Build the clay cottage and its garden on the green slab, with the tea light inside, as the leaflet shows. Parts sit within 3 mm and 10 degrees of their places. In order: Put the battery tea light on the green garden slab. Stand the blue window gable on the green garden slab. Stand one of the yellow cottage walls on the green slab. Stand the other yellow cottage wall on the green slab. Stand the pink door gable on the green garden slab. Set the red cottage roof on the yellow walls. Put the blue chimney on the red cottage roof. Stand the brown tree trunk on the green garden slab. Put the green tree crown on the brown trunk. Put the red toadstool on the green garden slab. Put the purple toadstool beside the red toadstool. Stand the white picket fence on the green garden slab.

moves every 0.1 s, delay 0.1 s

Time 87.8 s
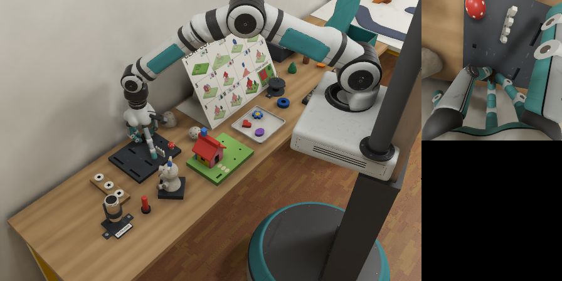C544 R442760520500600500401500484010t500488647i610464632m508511647r492511647l390464632e525639513

R520467499500481500500i494502505l506502505
R527461499500474500500i494502505m495492495l506502505
R531458499500470500500t500510495i494502505m494492495r505493496l506502504
R534457499500468499500t500511494m494491494r506493495l504501503
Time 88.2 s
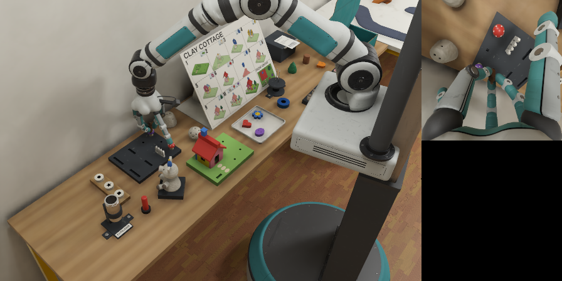C544 R451745520500600500412500453009t500488647i603466638m508511647r492511647l398467638e533625512

R536460500500467499500r506492495
R539466504500467499500l503501501
R543473507500467499500l501500500
R548484510500467499500
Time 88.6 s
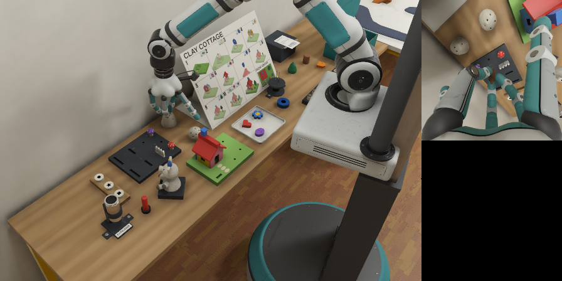C544 R468729521500600500446500416009t500488647i600468640m508511647r492510647l403468642e548609511

R551496512500468499500l504501502
R549510509500468499500
R546520505500467499500
R542528499500466499500l504502502
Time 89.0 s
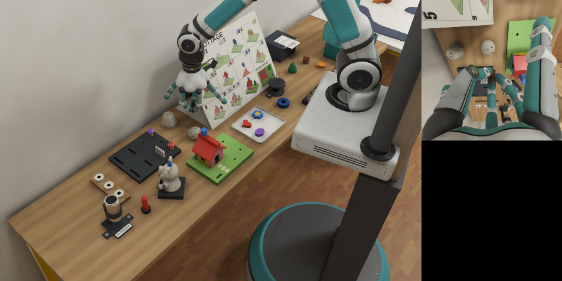C544 R489730525501600500493500400009t500488647i600468640m508511647r492510647l406469643e562599512

R538533495500466500500
R535536493500468500500
R533536493500470499500l503501501
R527531494500475500500
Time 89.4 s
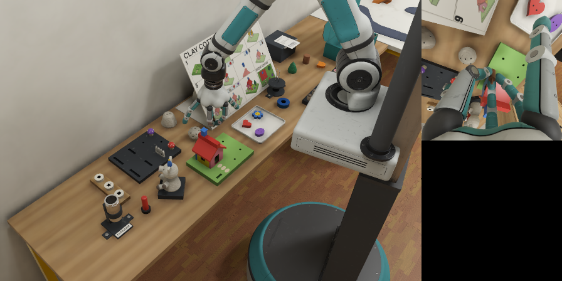C544 R505745523501600500542500409009t500488647i600468640m508511647r492510647l409471644e563599513

R519525495500482500500
R511519497500490500500
R504514500
R501507501
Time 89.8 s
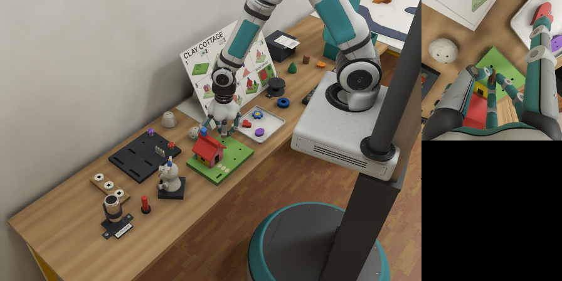C544 R512756521501600500562499422009t500488647i600468640m508511647r492510647l411471645e558602513

hold
hold
hold
hold
hold
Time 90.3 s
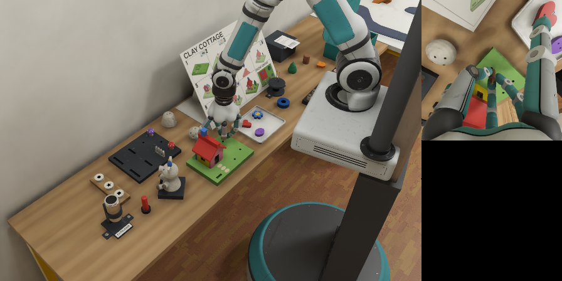C544 R512757521501600500562500422009t500488647i600468640m508511647r492510647l411471645e556603514

R501500500500500501500
R500501499500500502500
R500502499
R501502500
R502503500
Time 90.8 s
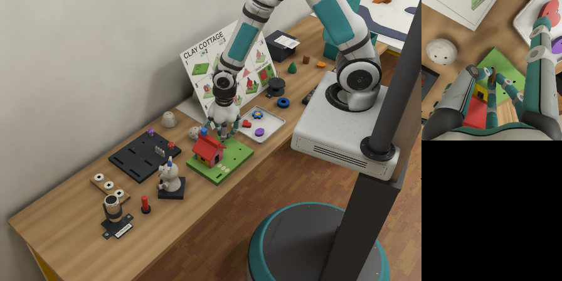C544 R512758521500600500562501422009t500488647i600468640m508511647r492510647l411471645e556603513

R502503500
R501503500
R501503501
R501503501
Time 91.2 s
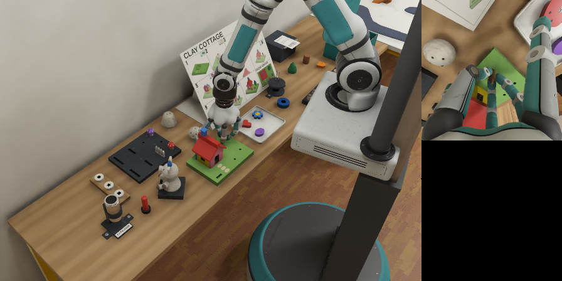C544 R512760521500600500562501422009t500488647i600468640m508511647r492510647l411471645e554604514

R501503500
hold
hold
hold
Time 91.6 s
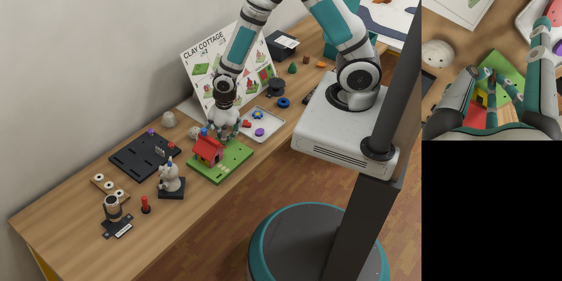C544 R512761521500600500562501422009t500488647i600468640m508510647r493510647l411471645e553605514

Rt500506497m497496497r503496497
R501499501t500499500m500499500r500499500
Rm500501500r500501500
R501499500t500499500r499501500
Rm500501500
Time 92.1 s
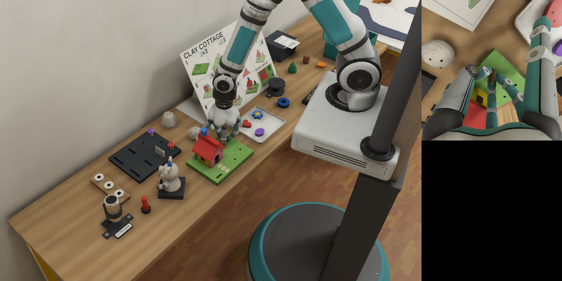C544 R512761521500600500562501422012t500486647i600468640m509512647r492511647l411471645e553605514

Rt500499500m501501500r499501500
Rt500495499i501500499m503504499r497504499l498499499
Rt500490499i506498495m505507499r495506500l488496494
Rt500492500m504505500r496505500l484495491
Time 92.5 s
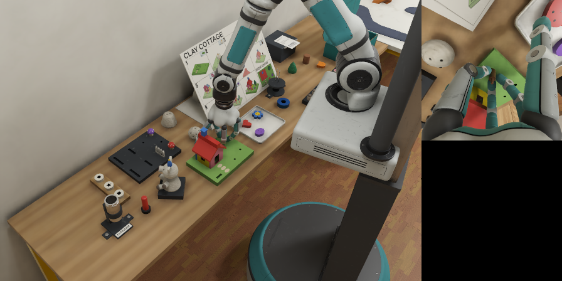C544 R512761521500600500562501422017t500484647i599468640m510514647r490513646l410471645e553605514

Rt500496500i509497493m502503500
R502497501i509497493l488496491
R503489502i507498494l490497492
R505479505500501500500t500499500m501502500r499502500l492497493
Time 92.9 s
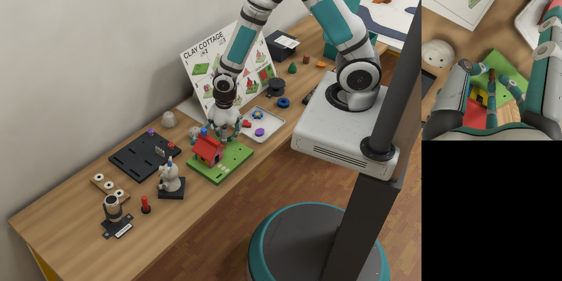C544 R512760521500600500562500422028t500478646i610464632m513517646r487517647l393466635e554605514

R512469515500502500500t500495500i502499498m503505500r497505500
R521463525499503500500t500492500i503499497m505507500r495507500
R529465536499505500500t500490500m506509500r494509500
R535470543500506500500
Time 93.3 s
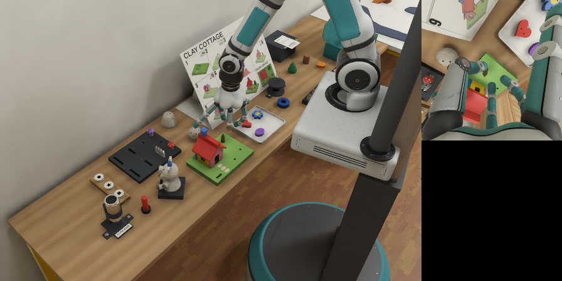C544 R518746529499600499559500419039t500472646i611464631m516522646r484522647l388463629e567597515

R538474546501507499500r497504500
R539476547501509499500
R539478548500511499500
R539478548500514499500
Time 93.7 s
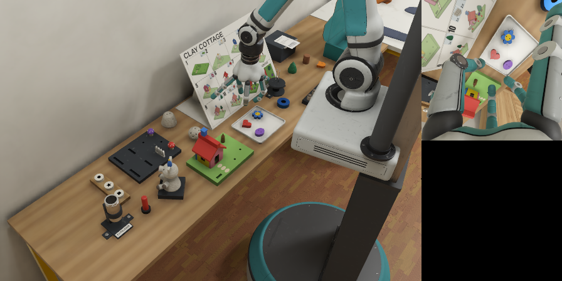C544 R534735550499600499548500412051t500466646i611464631m520528646r480527647l387463629e585591517

R540479547501518499500
R541480547501520499500
R542483548501522499500
R544487548501524499500
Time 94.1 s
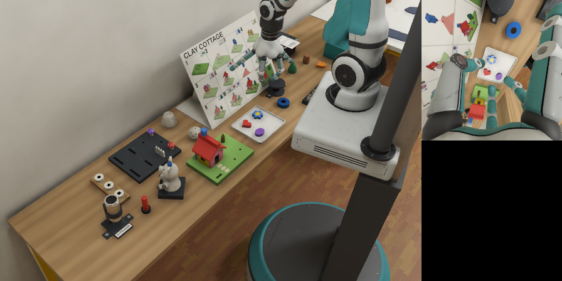C544 R551726571499600499522500403051t500466646i611464631m520528646r480528647l387463629e595589517

R545490547500524499500
R545493547500523499500
R544497548501522499500
R542502550501520499500
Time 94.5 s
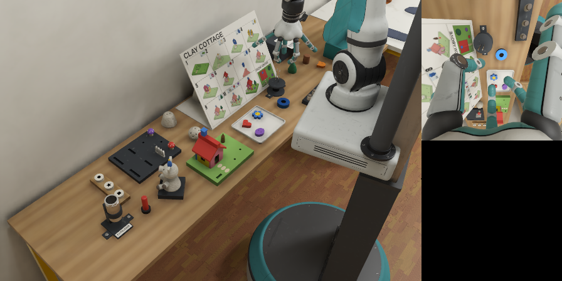C544 R571722591499600499487499401051t500466646i611464631m520528646r480528647l387463629e599589522

R536510553500517499500
R528518555500513499500
R519525555501507499500
R512530553501503499500
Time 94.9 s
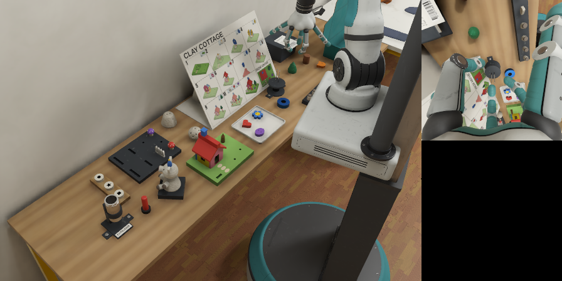C544 R585727615499600499464499407051t500466646i611464631m520528646r480528647l387463629e599594539

R507529545
R504525534
R502520520
R501515508
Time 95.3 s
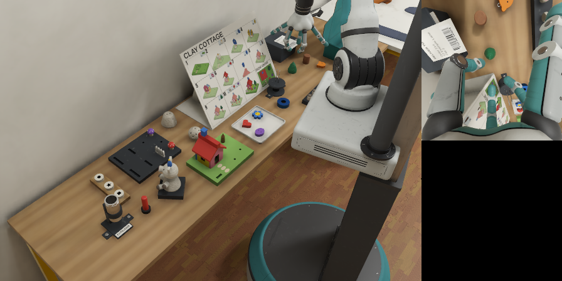C544 R587739633499600499463499407051t500466646i611464631m520528646r480528647l387463629e598605558

R500507502
hold
hold
hold
hold
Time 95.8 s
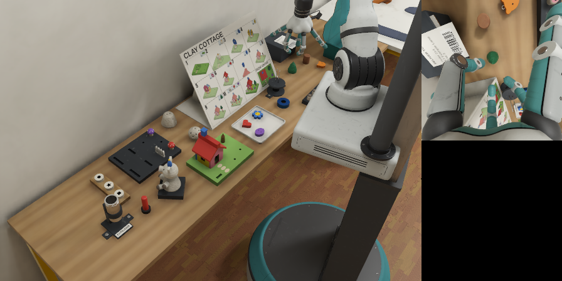C544 R587742634500600500463500407051t500466646i611464631m520528646r480528647l387463629e598608562

hold
R500500498
R500500497
R500499498
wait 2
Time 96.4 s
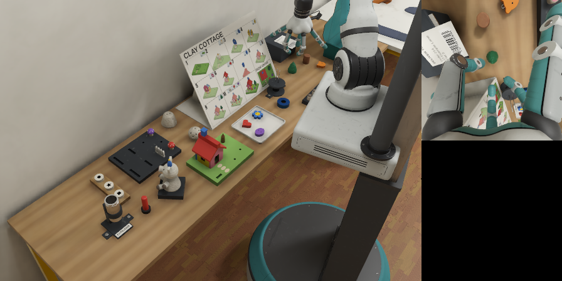C544 R587742634500600500463500407051t500466646i611464631m520528646r480528647l387463629e598608561

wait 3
R500507499
R500516499
R500521499
R500522498
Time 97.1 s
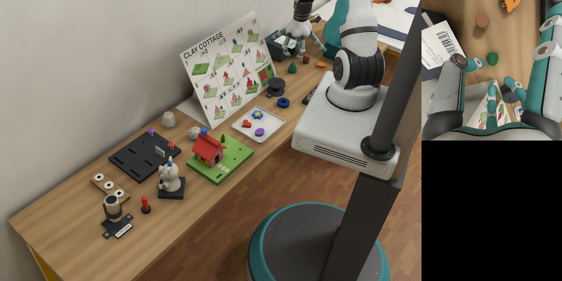C544 R587747634500600500463499407051t500466646i611464631m520528646r480528647l387463629e598610563

R500522498
R501522499
R501523499
R500523498t500501500i501500499m500499500r501498500
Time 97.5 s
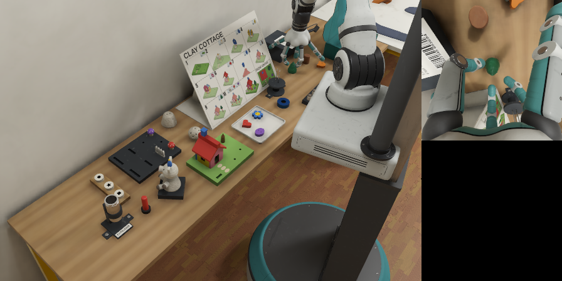C544 R587757634500600500463499407051t500466646i611464631m520528646r480528647l387463629e597615569

R500520498t500505500m498496500r503496500
R500516498r503496500
R501508499t500505500i502499498m497496500r503496500
Rt500505500m497496500r503496500
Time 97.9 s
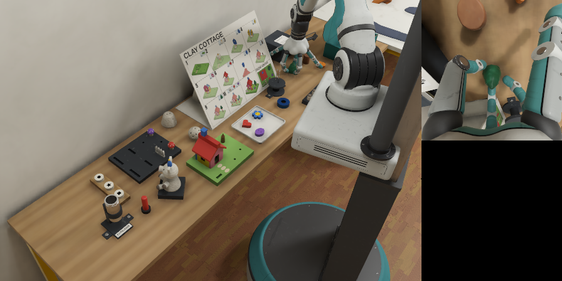C544 R587766633500600499463499407044t500471646i610464632m518525646r483524647l387463629e596620573

R500499499t500505500m497496500r503496500
Rt500505500m497496500r503496500
Rt500505500m497496500r503496500
Rt500501499m499499499r501498499
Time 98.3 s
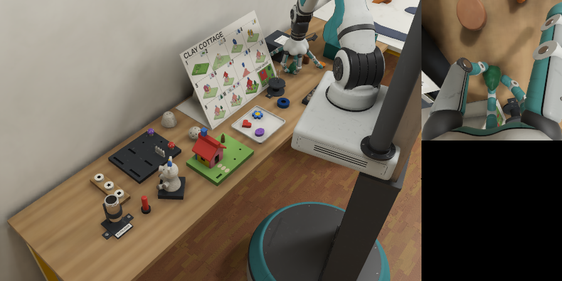C544 R587766633500600500463500407034t500476647i612464630m516521647r485521647l387463629e596621574

Rt500505497i499500500m497496497r503495497l503501502
Rt500509495i496501503m495493496r505493495l506502505
R501497499t500511495i493502506m494493496r506492496l506502505
R500488499i494502505l506502505
R500477498i496502503l506502505
